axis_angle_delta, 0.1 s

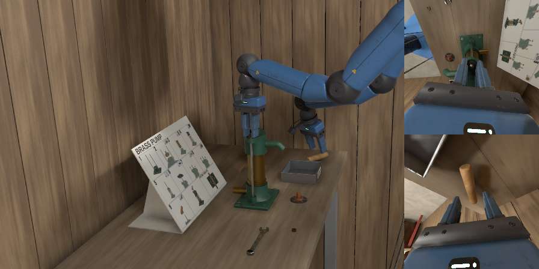R 462 -417 847, -20 -28 -94, 82 -57 0, 52. L 603 54 1039, 0 0 -100, 96 -26 0, 21. Base. Camera 141 1584 1497, 37 -89 -27, -93 -37 -6

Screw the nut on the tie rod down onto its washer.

right position: 0.0 0.0 0.0
left position: 0.0 0.0 0.0; rotation: 0.00 0.00 1.00 27.5
base: 0.0 0.0 0.0
